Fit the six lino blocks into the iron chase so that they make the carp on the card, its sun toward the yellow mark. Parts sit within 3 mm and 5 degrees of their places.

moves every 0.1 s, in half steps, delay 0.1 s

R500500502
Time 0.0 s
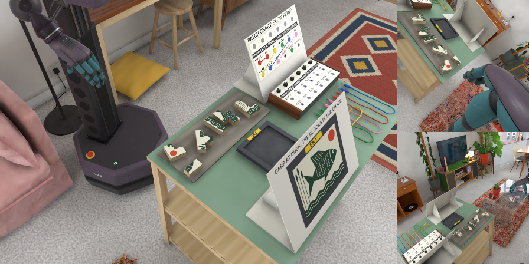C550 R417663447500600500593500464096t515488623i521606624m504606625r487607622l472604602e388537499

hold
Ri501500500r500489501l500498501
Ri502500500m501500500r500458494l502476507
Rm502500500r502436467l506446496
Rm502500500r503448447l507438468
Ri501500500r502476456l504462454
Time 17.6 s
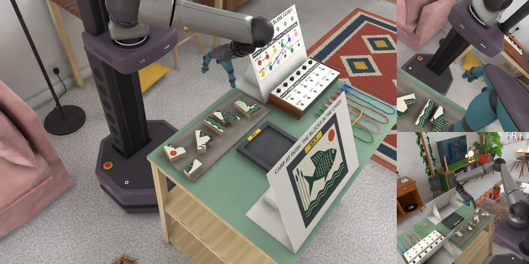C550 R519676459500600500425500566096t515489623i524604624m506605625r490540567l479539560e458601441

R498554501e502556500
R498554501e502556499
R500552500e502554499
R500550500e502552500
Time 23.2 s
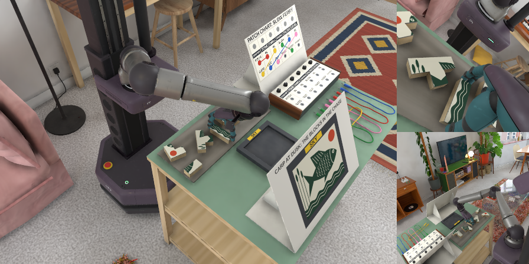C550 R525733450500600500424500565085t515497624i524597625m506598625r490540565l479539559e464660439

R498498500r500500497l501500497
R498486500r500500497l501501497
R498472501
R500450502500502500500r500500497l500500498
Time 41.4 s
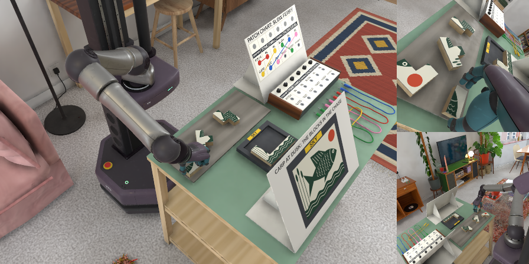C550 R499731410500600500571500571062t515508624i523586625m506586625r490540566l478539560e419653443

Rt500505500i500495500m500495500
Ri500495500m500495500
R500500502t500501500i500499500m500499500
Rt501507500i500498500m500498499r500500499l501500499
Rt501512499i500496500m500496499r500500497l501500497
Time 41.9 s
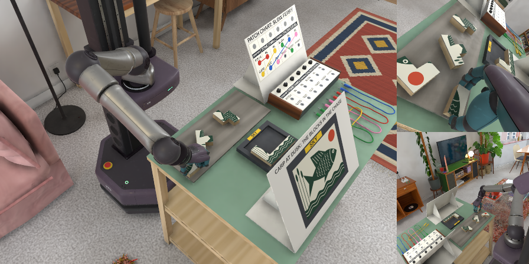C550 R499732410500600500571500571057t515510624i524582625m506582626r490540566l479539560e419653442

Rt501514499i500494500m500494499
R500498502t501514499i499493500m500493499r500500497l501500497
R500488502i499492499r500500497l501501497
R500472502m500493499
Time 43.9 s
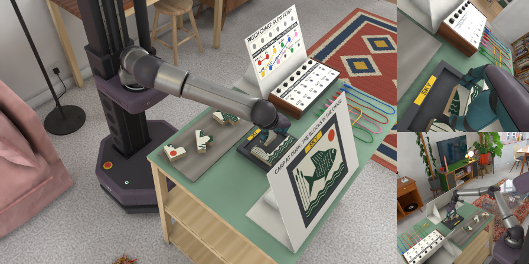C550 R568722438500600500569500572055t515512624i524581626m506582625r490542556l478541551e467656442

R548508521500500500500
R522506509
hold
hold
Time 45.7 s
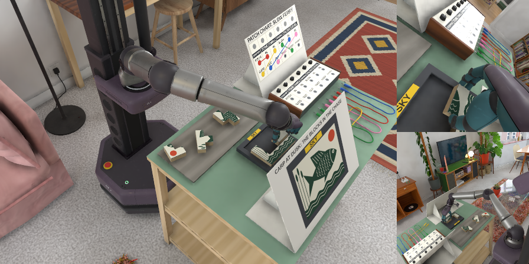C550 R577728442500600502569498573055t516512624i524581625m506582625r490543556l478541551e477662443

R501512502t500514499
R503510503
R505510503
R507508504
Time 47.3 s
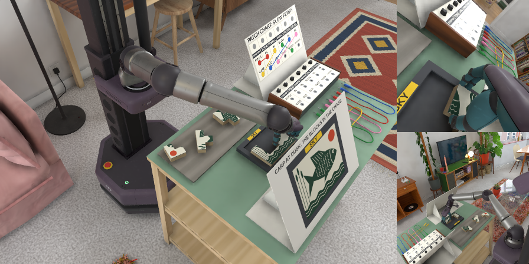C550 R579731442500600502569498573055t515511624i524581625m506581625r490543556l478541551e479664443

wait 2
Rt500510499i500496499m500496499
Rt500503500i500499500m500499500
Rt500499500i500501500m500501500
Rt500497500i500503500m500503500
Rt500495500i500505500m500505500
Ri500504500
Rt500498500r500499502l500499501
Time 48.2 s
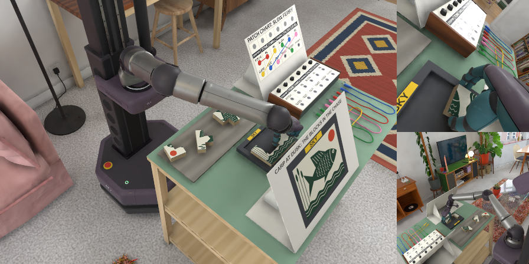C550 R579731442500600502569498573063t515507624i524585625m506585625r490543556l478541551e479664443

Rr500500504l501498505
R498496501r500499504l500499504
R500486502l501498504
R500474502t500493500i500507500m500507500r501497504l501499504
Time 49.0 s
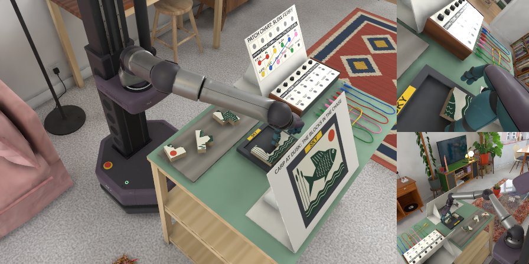C550 R579726443500600502570498572094t515492624i524600625m506602626r490540565l479539559e478661444

R423494496500566500500r500500501
R408500497500578500500
R400502497500584500500
R398504499500586500500
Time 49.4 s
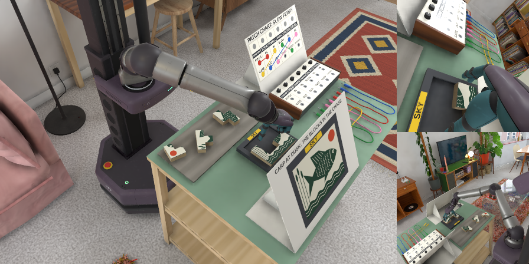C550 R566724442501600501592499539096t515489623i524605624m506605625r490540566l478539560e458642451

R398504497500586500500
R400504497500586500500
R400504497500586502500
R400504497500586502500
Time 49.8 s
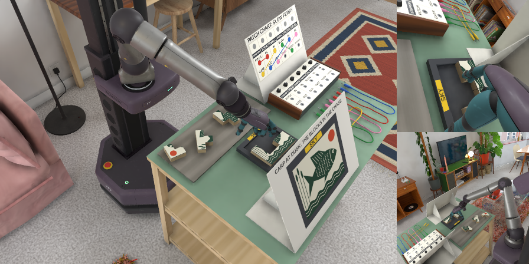C550 R549725442501600501599499489096t515489623i524605624m506605625r490540566l478539560e450625470

R402502498498584501500
R404498496498582500500
R412496498498578500500e514470624
R418496498500572500500e508480600
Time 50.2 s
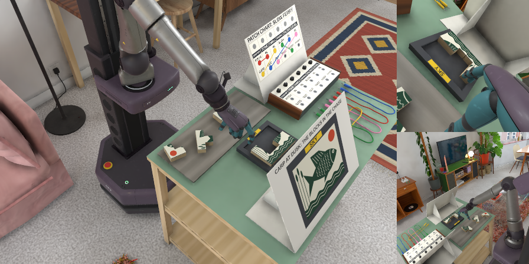C550 R533726441501600500582499443096t515489623i524605624m506605625r490540566l478539560e453616494

R420498498500570500500e502488579
R417500497500574502500e495492565
R413500494500576502500e489494549
R411500494500578502500
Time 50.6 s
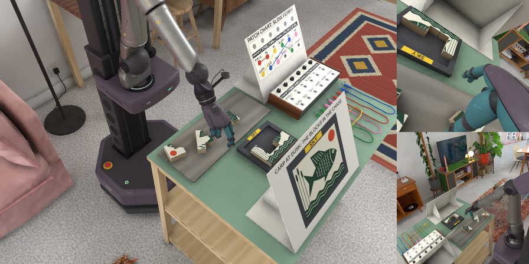C550 R521726441501600501557500418096t515489623i524605624m506605625r490540566l478539560e453614504

R417500493498572501500
R438500494497554503500
R460500495497534503500
R480500497499518504500
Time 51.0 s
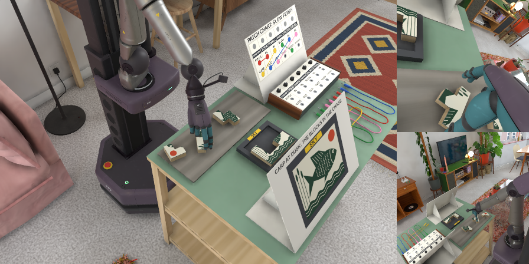C550 R506726440502600500516500401096t515489623i524605624m506605625r490540566l478539560e449613509

hold
hold
hold
R500504500
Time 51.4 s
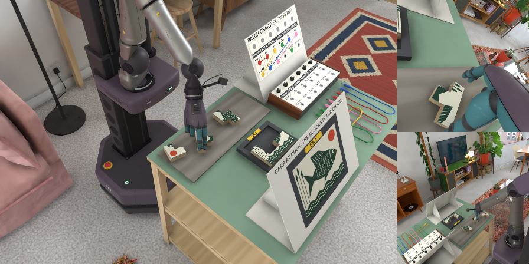C550 R505726440500600500510500401096t515489623i524605624m506605625r490540566l478539560e450613509

R500510502
R498524501
R498534501t500508501i500493501m500495500
R498534500i500492501
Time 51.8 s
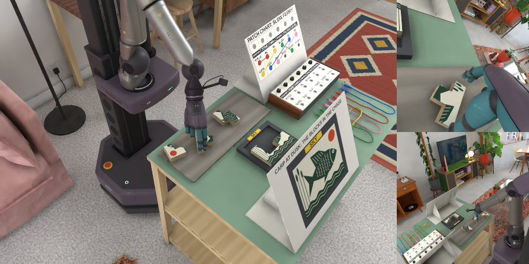C550 R505728440500600500511500401096t515489623i524605624m506605625r490540566l478539560e453614508

R498524500m500495500
R498512500t500505500m500495500
Rt500499500i500501500m500495500
Rt500499500m500499500
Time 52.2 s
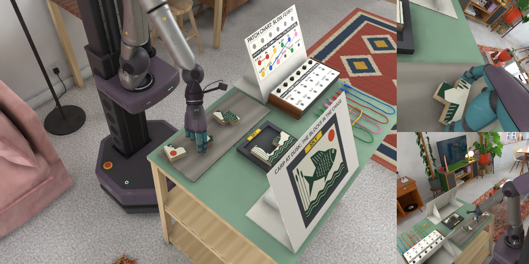C550 R505732440500600500511500401088t515496624i524598625m506599625r490540566l478539560e456614507

Rt500506501i500496501m500498500
Rt500513501i499493501m500496500r500500497l501501498
Rt500516501i499492501m500494500
R498494500m500493500r500500497l501501497
R498484500i500492501m500492500r500500497l501500497
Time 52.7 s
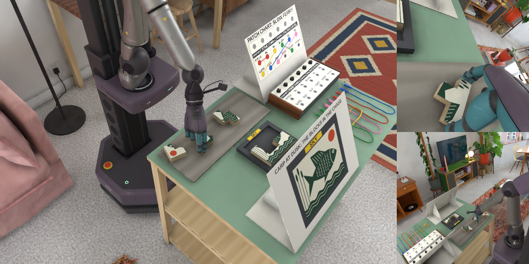C550 R505732441500600500511500401085t515497624i524597625m506598625r490540564l479539558e456614507

R500464500
R500444500r500500497l500500498
R512440501500506500500r500500497l500500498
R534454502500518500500
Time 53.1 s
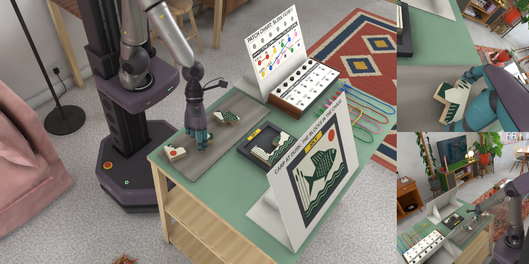C550 R505726440500600500510500401085t515497624i524597625m506597625r490540560l479540555e450613509

R572474500500536498500r500501497l500501498
R607490500500554498500
R635498501500568498500
R648500501500574498500t501514501r500501499l500501498
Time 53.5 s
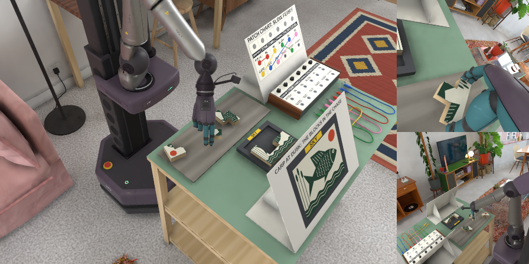C550 R515722440501600500493500400085t515497624i524597625m506597625r490541558l478541553e457615507

R651500502500576498500
R649500504499576498500
R629504503499566498500r499501499
R598508504499550498500
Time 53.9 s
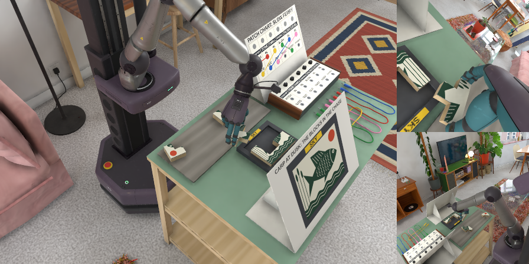C550 R540722440501600499451500413085t515497624i524597625m506597625r490542557l478541551e484625503

R559510501500530498500
R529508500500516498500
hold
R500502498
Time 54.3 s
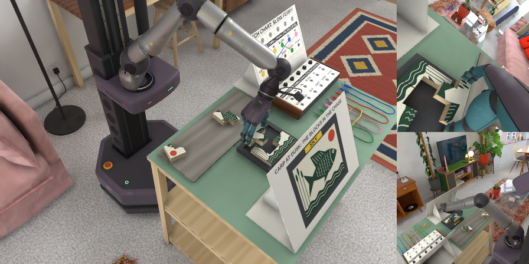C550 R554724440501600498432500427085t515497624i524597625m506597625r490542556l478542551e498635500

hold
hold
R498498500
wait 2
R498502500501500502500
R500506500503500505500
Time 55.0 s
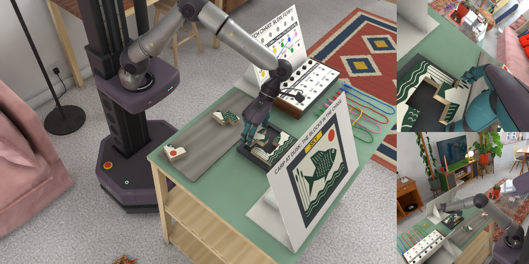C550 R554724440502600498432500427085t515497624i524597625m506597625r489542556l478542551e498636500

R500510500
R498510500
R498510500
R499510498
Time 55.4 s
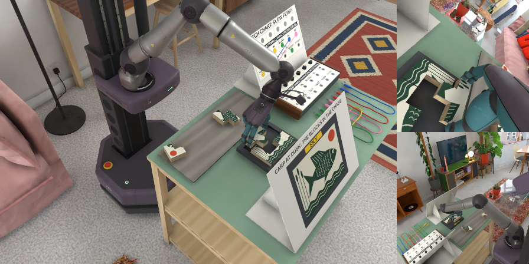C550 R554726440500600500432499427085t515497624i524597625m506597625r489542556l478542551e500637499

R501512496
R501510494
R499510496
R499510498
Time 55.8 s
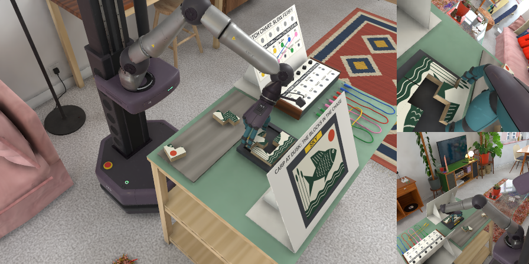C550 R555728440499600500432499427085t515497624i524597625m506597625r489542556l478542551e501639499

R496512499
R494512499
R492510498
R490508498
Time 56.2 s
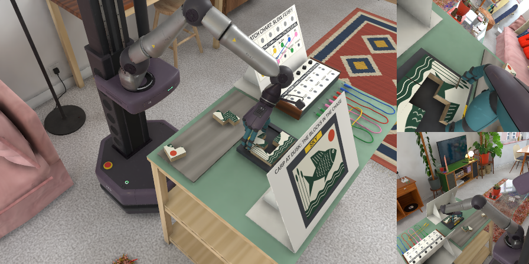C550 R555730439500600500432499427085t515497624i524597625m506597625r489542556l478542551e501639498

R492506498
R494506499
hold
hold
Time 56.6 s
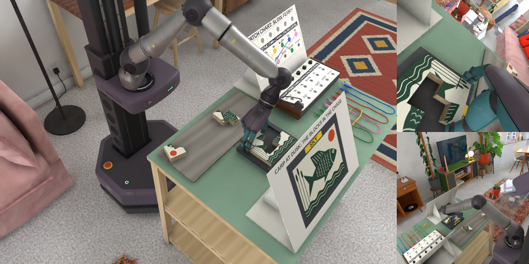C550 R554732439500600500432499427085t516497624i524596626m506597625r489542556l478542551e501639498

hold
Rt500508501i499497500m500497500
Rt500501500i500501500m500500501
Rt500498500i500502500m500502500
Rt500496500i500502501m500504500
Rt500495500i500505500m500506500r500499502l500499501
Rt499497500i500503500m500504500r501497503l501497503
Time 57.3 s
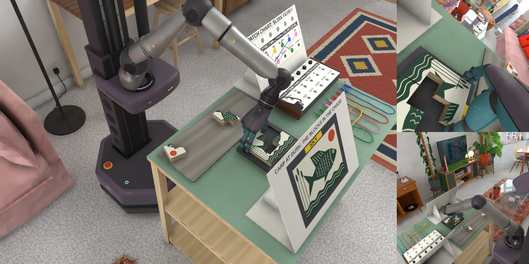C550 R554732439499600500432499427090t516493624i524599626m507598625r489542556l478542551e501639498

Rr500499506l501498505
Rt500501501r500499504
R498492501r500500503
R498482501r500500502l500501503
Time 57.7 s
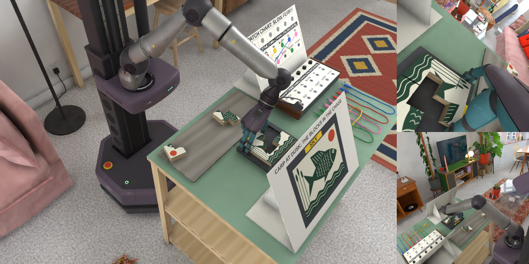C550 R554732439500600500432499427096t515490624i524602626m507602625r490540561l479539556e501639498

R496466501t500513501i499489500m500488500r500500504l500500504
R492450498
R474452496500504500500i500490499m500488500
R443468491500508500500i500491499m500488500
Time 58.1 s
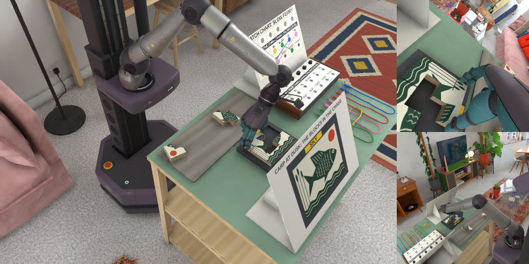C550 R553726439500600500432499427074t515503626i523591626m507592625r490540565l478539559e498636499

R405486486500512500500t500503498i500489500m500488500
R375496483500514500500t500507499i500488500m500488500
R355500481500516500500t500509500i500495500m500495500
R346504481500518500500t500511500i500495500m500496500
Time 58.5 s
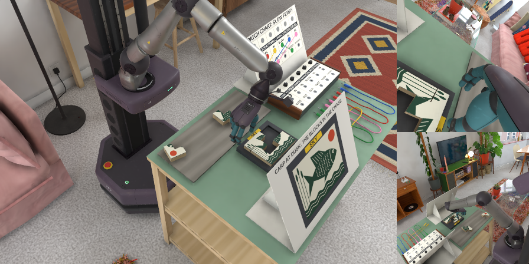C550 R537724437500600499427499432055t515508624i524578625m507578625r490540566l478539560e489629500

R344504480500518500500t500502500i500498500
R342504480500518500500t500505499i500495499m500495499r500501498l501500498
R343504478500518500500t499500500i500499500m500499500r500500501l501500500
R343504478502518500500t500506500i500498500m500498500r500501500l501500500
